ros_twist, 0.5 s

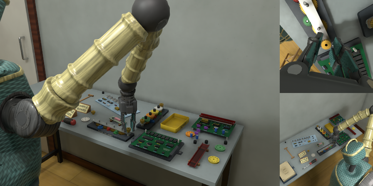R 512 -327 67, 0 0 -100, 65 -76 0, 28. Base. Camera -483 -908 715, 82 43 -38, 46 -89 0

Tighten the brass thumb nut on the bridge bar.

twist: {linear: {x: 0.000, y: -0.001, z: -0.005}, angular: {x: 0.00, y: 0.00, z: 0.89}}
gripper: {position: 0.017}
cmd_vel: {linear: {x: 0.000, y: 0.000}, angular: {z: 0.000}}
